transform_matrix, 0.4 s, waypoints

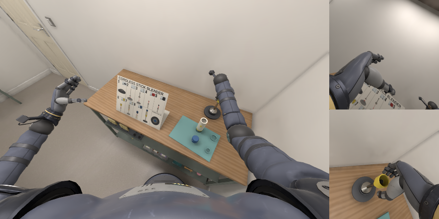R 652 -404 202, 0 -2 -100, 33 -95 2, 59, tips 11 10 124, 22 83 125, 4 84 125, -12 84 122, -28 86 109. L 502 385 436, 43 -90 6, -80 -41 -43, 96, tips 15 12 123, 21 -106 124, 4 -106 125, -13 -107 122, -28 -104 102. Camera 123 -1 810, 57 0 -82, -1 -100 0
right matrix: 0.945 0.326 0.004 0.652 0.326 -0.945 -0.021 -0.404 -0.003 0.021 -1.000 0.202; gripper: 0.059; thumb: 0.011 0.010 0.124; index: 0.022 0.083 0.125; middle: 0.004 0.084 0.125; ring: -0.012 0.084 0.122; little: -0.028 0.086 0.109
left matrix: -0.408 -0.803 0.433 0.502 -0.140 -0.414 -0.900 0.385 0.902 -0.428 0.057 0.436; gripper: 0.096; thumb: 0.015 0.012 0.123; index: 0.021 -0.106 0.124; middle: 0.004 -0.106 0.125; ring: -0.013 -0.107 0.122; little: -0.028 -0.104 0.102

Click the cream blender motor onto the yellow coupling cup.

right matrix: 0.945 0.326 0.004 0.650 0.326 -0.945 -0.021 -0.403 -0.003 0.022 -1.000 0.233; gripper: 0.070; thumb: 0.014 0.004 0.125; index: 0.021 0.089 0.126; middle: 0.004 0.090 0.125; ring: -0.012 0.090 0.121; little: -0.028 0.091 0.108
left matrix: -0.409 -0.803 0.433 0.502 -0.139 -0.414 -0.900 0.385 0.902 -0.428 0.058 0.436
